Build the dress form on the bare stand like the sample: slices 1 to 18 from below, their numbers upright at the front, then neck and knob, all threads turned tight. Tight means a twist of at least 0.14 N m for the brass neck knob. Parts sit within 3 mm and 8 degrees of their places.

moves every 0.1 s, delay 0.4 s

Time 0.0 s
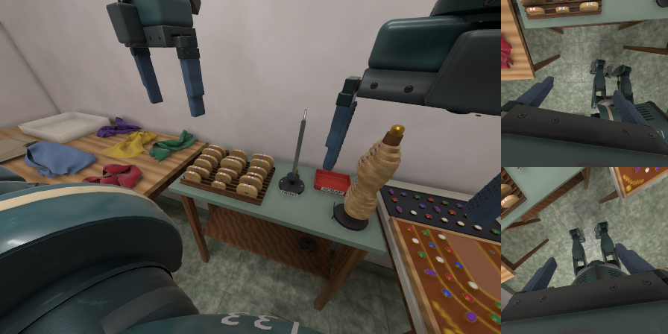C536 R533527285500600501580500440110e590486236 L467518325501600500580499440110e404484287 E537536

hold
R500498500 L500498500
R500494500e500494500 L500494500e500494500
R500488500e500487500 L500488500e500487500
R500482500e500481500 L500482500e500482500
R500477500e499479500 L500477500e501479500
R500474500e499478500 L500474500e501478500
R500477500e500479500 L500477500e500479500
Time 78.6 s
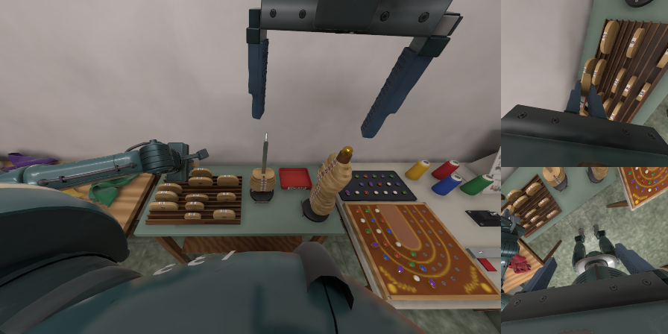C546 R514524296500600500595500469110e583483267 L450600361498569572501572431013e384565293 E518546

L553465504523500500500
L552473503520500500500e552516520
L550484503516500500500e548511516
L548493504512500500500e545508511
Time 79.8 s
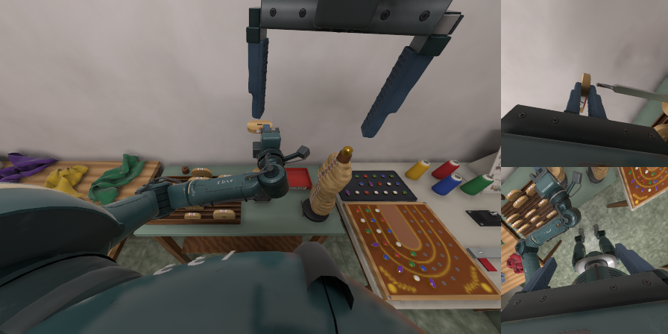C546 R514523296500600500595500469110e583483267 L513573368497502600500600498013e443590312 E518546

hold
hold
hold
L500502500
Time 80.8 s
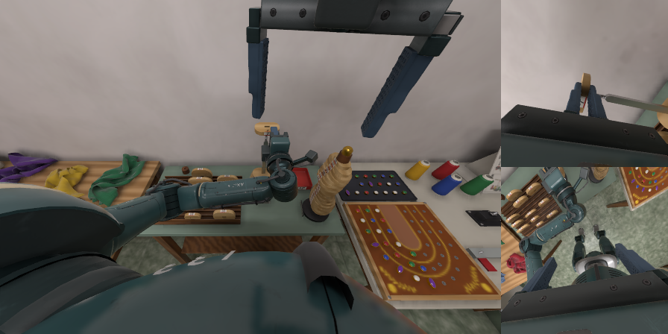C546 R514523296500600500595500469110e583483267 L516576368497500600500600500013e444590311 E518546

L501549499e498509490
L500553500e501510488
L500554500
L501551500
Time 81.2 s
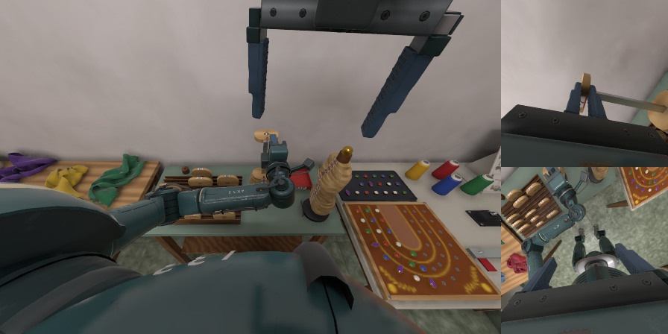C546 R514523296500600500595500469110e583483267 L516587369497500600500600500013e443594308 E518546

L501547499499501500500
L501536499
L501522500
L501511500
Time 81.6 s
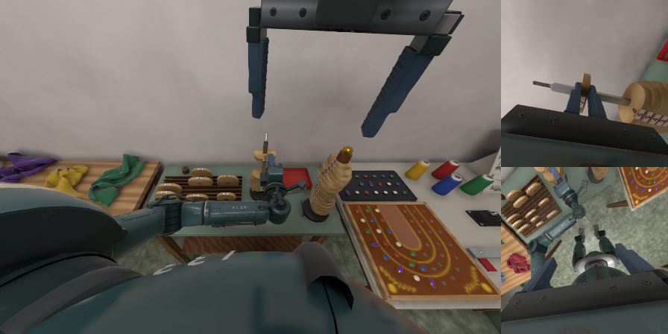C546 R514523296500600500595500469110e583483267 L515607369497499600500600501013e444597303 E518546

hold
hold
hold
hold
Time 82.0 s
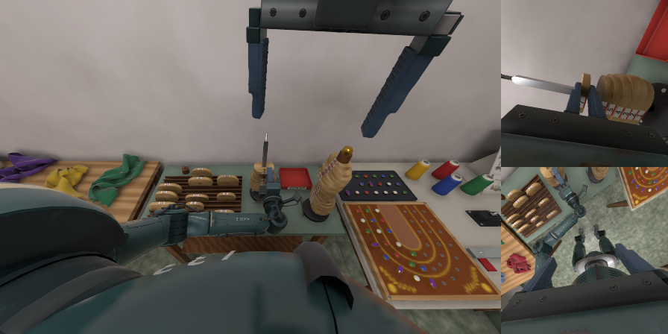C546 R514523296500600500595500469110e583483267 L515623368497500600500600500013e447600299 E518546

L501499500500500500510
L501499500500500500508
hold
hold
hold
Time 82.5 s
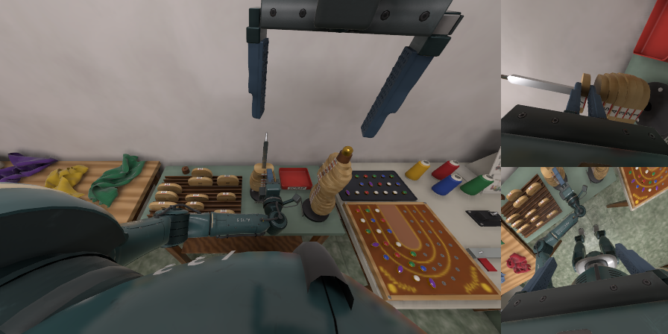C546 R514523296500600500595500469110e583483267 L516624368497500600500600500016e448600299 E518546

hold
L499499492
L499500478500500500500
L496502474494500500500e488504494
L489507483484500500500e481501498
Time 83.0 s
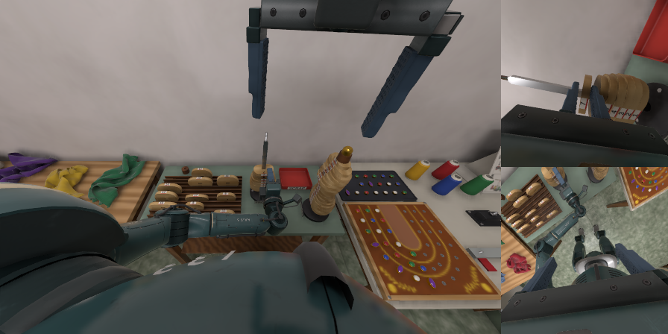C546 R514523296500600500595500469110e583483267 L516624368497500600500600500022e448600299 E518546

L482511493476500500500e474498500
L476513497471500499500
L463511496470500500500
L447507495470500500500
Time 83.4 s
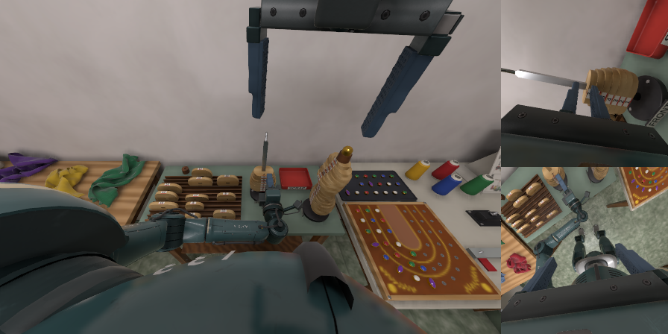C546 R514523296500600500595500469110e583483267 L513625360497512599500599488021e442602297 E518546

L436505494471500500500e439477502
L434505493471501500500
L436508491469500500500
L437510488466500500500
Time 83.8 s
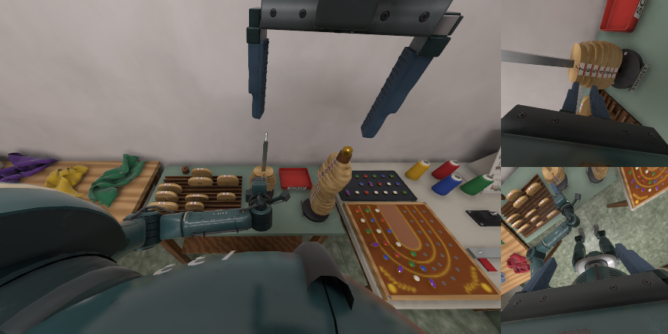C546 R514524296500600500595501469110e583483267 L497630358498554584501584446021e425598297 E518546

L439510487466500500500
L440509487466499500500
L446511488469499500500
L456514490474500500500
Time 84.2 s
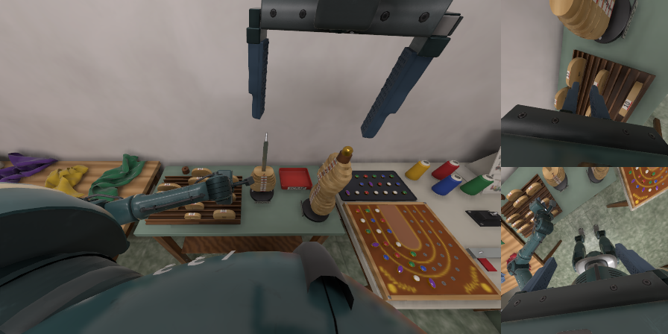C546 R514524296500600500595501469110e583483267 L469632353499586551500551414021e400584297 E518546

L469521493481500500500
L486527497491500500500
L497526498
L500517499
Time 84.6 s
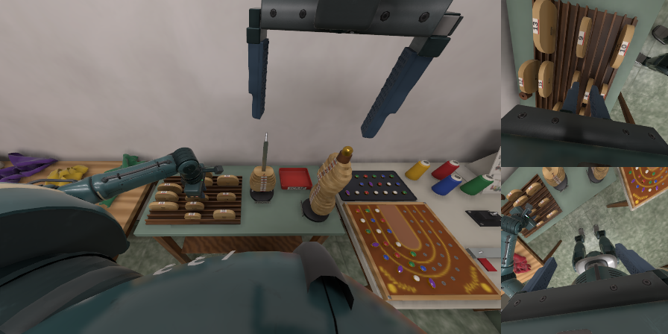C546 R514524296500600500595500469110e583483267 L448636349500599513501513401021e390573296 E518546

L500508500
hold
hold
hold
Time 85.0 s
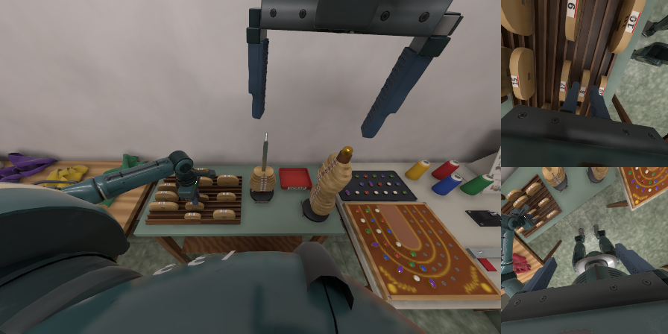C546 R514524296500600500595500469110e583483267 L442646347500600500501500400021e391575295 E518546

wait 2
L500509499
L500517499
L501516499
L500510500
L500505500
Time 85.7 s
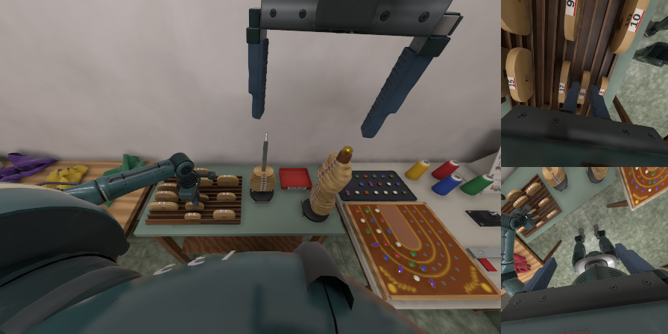C546 R514524296500600500595500469110e583483267 L442647347500600500501500400021e391575295 E518546

hold
hold
hold
L500500500500500500487
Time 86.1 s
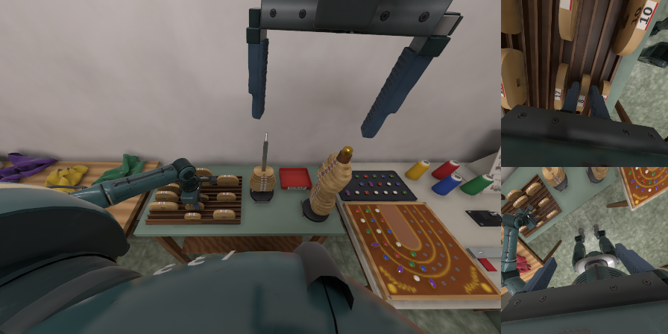C546 R514524296500600500595500469110e583483267 L442653347500600500501500400021e393578295 E518546

hold
hold
hold
hold
hold
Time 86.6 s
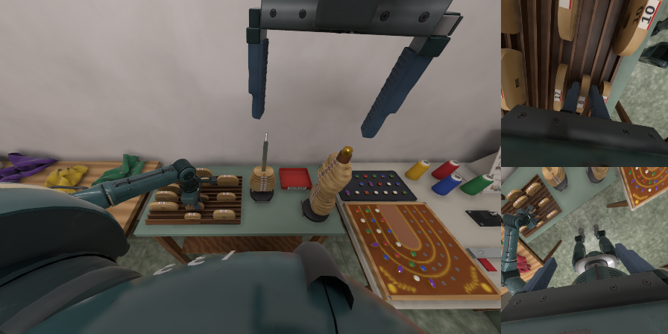C546 R514524296500600500595500469110e583483267 L442654347500600500501500400016e393578295 E518546

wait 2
L500491500
L500475500501500500500
L500459502505500500500
L501446504511499500500
L508442507518499500500
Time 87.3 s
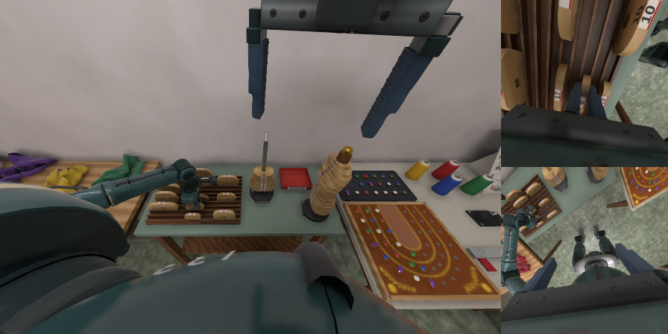C546 R514524296500600500595500469110e583483267 L442653347500600500501500400013e393578295 E518546

L520445511524500500500
L532448516528500500500
L539448519532500500500
L542449519534500500500
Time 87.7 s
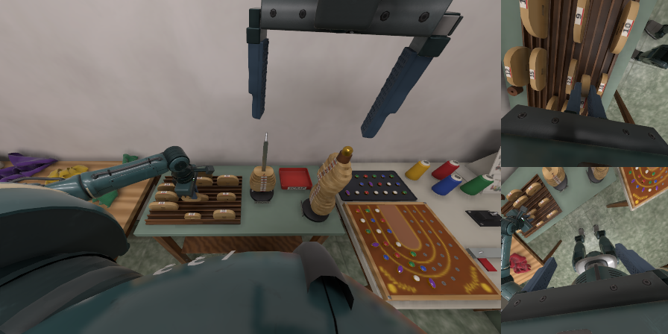C546 R514524296500600500595500469110e583483267 L444631349500599517501517401013e385567294 E518546

L542448518534500500500
L542446518533499500500
L542445517533499500500
L541448515532500500500
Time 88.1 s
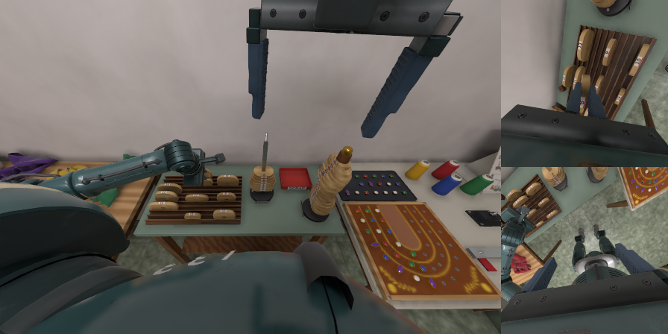C546 R514524296500600500595500469110e583483267 L459608356499580559501559420013e390571297 E518546

L540452514530500501500
L542462511525500501500
L547476508520500500500e545508517
L549488506516500500500
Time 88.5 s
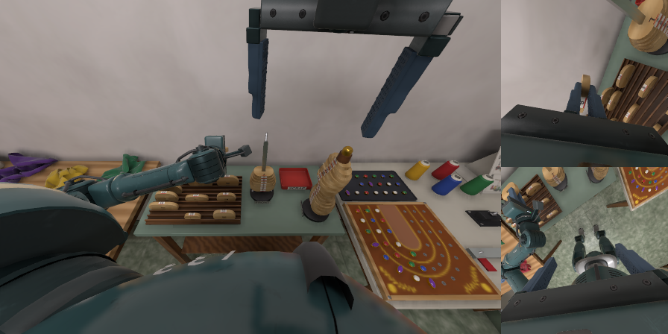C546 R514524296500600500595500469110e583483267 L478584363498543590501590457013e407581306 E518546

L547496504512500500500
L542501503509500500500
L537503503507501500500
L528503502505501500500
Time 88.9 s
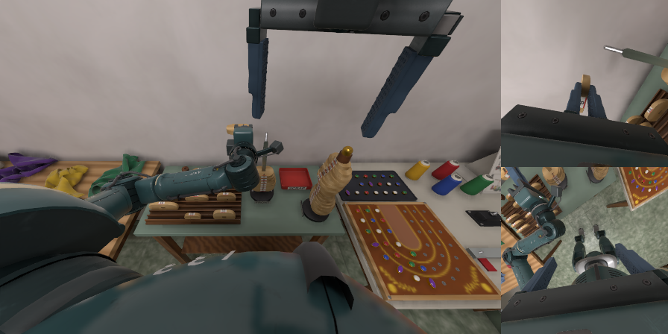C546 R514523296500600500595500469110e583483267 L498573367497512599500599488013e427585313 E518546

L515504501
L506504500501500500500
hold
hold
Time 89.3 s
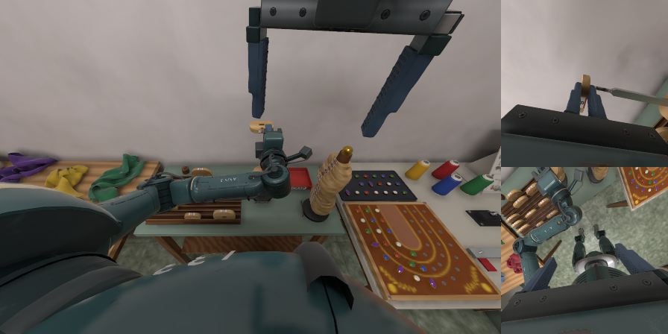C546 R514523296500600500595500469110e583483267 L514574369497501600500600499013e442587314 E518546

hold
hold
hold
L500502500
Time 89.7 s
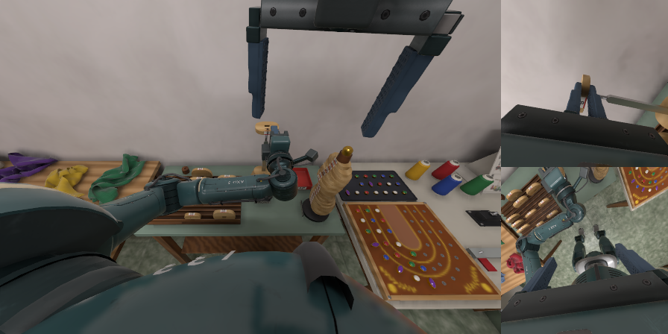C546 R514523296500600500595500469110e583483267 L516575369497500600500600500013e443588314 E518546

L500504500
L500508500
L500511500
L500518500e498502498
L501525500
L500536501
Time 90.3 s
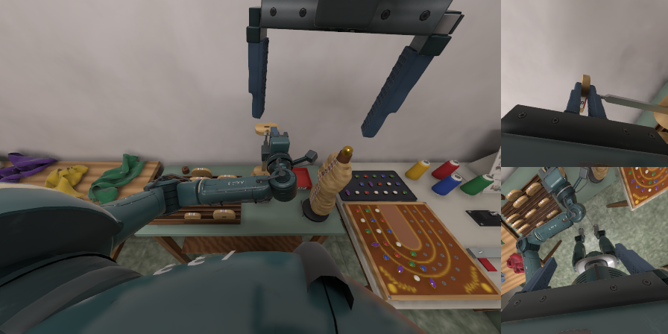C546 R514523296500600500595500469110e583483267 L516576369497500600500600500013e443588313 E518546

L500546500
L500551500
L501551500
L501549499e506509490
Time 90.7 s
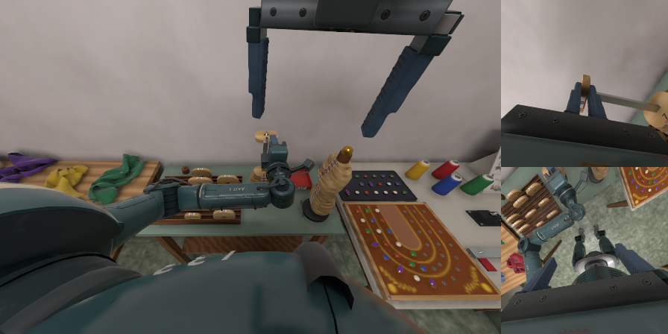C546 R514523296500600500595500469110e583483267 L516585369497500600500600500013e443589312 E518546

L501544499499501500500e507506492
L500532500
L500521500
L500511500
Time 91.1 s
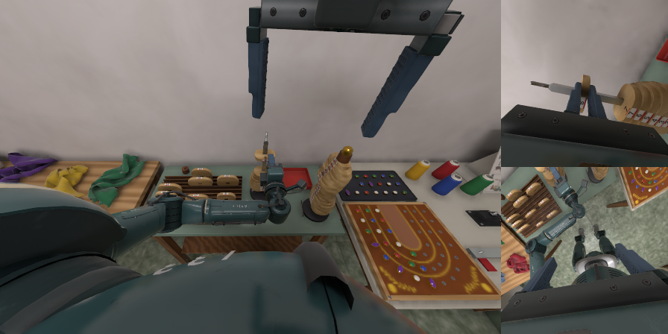C546 R514523296500600500595500469110e583483267 L516610369497499600500600501013e444596305 E518546

hold
hold
hold
hold
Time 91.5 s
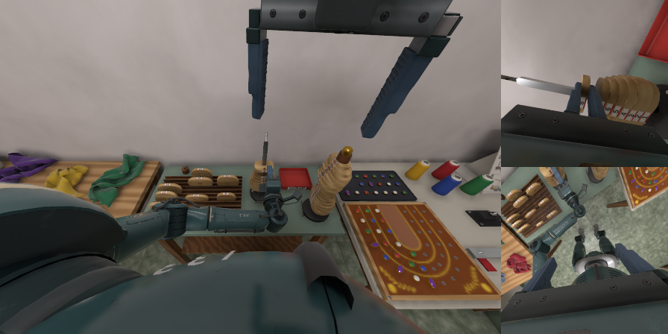C546 R514524296500600500595500469110e583483267 L515621369498500600500600500013e446598302 E518546

L500499500500500500510
L500499500500500500508
L500500500
hold
hold
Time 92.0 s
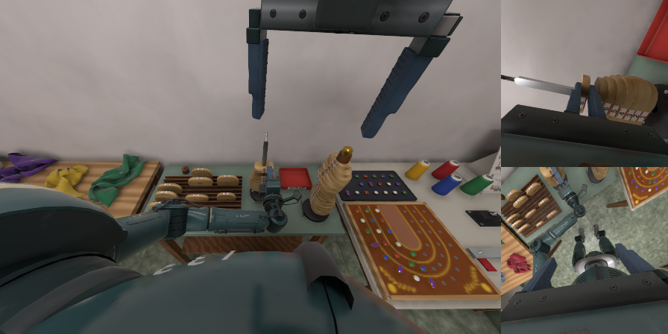C546 R514524296500600500595500469110e583483267 L515621369498500600500600500014e446598302 E518546

hold
L500499493
L500499479
L493502476495500500500
L482506484486500500500
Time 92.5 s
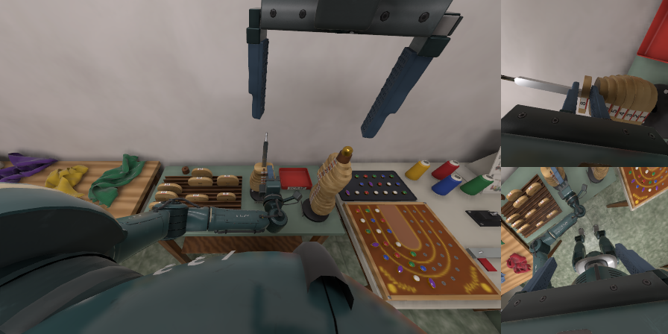C546 R514524296500600500595500469110e583483267 L516621369498500600500600500021e446598302 E518546

L470510494478499500500
L463512500473500500500e460491504
L460513501470500500500e457486506
L458513501468500500500
